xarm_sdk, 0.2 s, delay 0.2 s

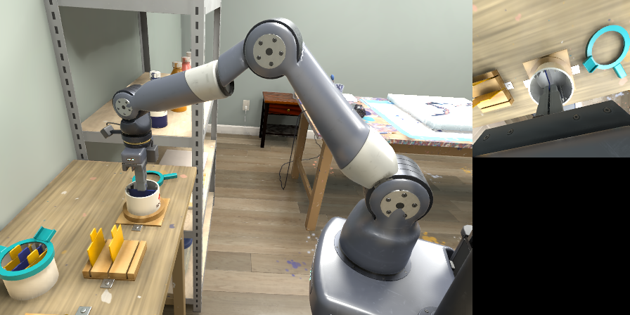R 636 56 87, 0 0 -100, 35 -94 0, 1. Camera 194 591 536, 29 -83 -47, -93 -36 6
arm.set_servo_cartesian([635.7, 55.9, 86.7, 180.0, 0.1, 20.4])
arm.set_gripper_position(7)

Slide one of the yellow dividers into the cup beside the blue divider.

arm.set_servo_cartesian([635.2, 56.1, 86.7, 180.0, 0.2, 20.4])
arm.set_gripper_position(123)
